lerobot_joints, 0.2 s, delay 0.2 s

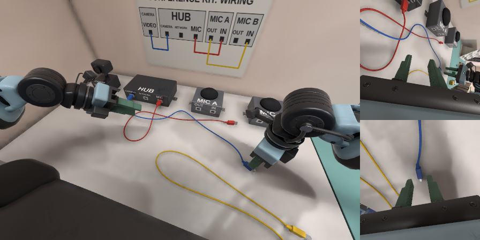R joints 120 39 -90 117 -91 90 -161, 446 -143 56, 0 0 -100, 86 -51 0, 30. L joints 139 88 -109 132 97 -37 53, 462 262 137, 50 -61 -62, 0 -71 70, 36. Torso joints 340. Base. Camera 210 24 438, 63 20 -75, 31 -95 0
{"right_j1.pos": 120.3, "right_j2.pos": 39.1, "right_j3.pos": -89.9, "right_j4.pos": 116.9, "right_j5.pos": -91.1, "right_j6.pos": 89.6, "right_j7.pos": -161.5, "right_grip.pos": 27, "left_j1.pos": 139.1, "left_j2.pos": 87.5, "left_j3.pos": -109.1, "left_j4.pos": 132.4, "left_j5.pos": 97.0, "left_j6.pos": -36.7, "left_j7.pos": 53.1, "left_grip.pos": 33, "t1.pos": 340.0, "forward.pos": 0.0, "left.pos": 0.0, "turn_left.pos": 0.0}

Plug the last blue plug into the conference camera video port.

{"right_j1.pos": 117.2, "right_j2.pos": 39.9, "right_j3.pos": -93.5, "right_j4.pos": 116.8, "right_j5.pos": -95.3, "right_j6.pos": 85.3, "right_j7.pos": -160.7, "right_grip.pos": 27, "left_j1.pos": 139.2, "left_j2.pos": 87.6, "left_j3.pos": -109.1, "left_j4.pos": 132.4, "left_j5.pos": 97.1, "left_j6.pos": -36.9, "left_j7.pos": 53.0, "left_grip.pos": 33, "t1.pos": 339.3, "forward.pos": 0.1, "left.pos": 0.0, "turn_left.pos": 0.0}
